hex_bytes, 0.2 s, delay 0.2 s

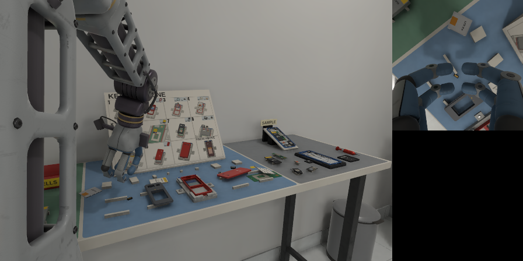R -198 255 569, -25 96 12, 20 -7 98, 12, tips 18 -14 131, 18 14 130, -18 14 130, -18 -13 131. Base. Camera 323, 0 23 97, 100 0 0

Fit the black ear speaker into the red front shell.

7D37C983895A87447BE75800800800800800800800800800800800800800800800
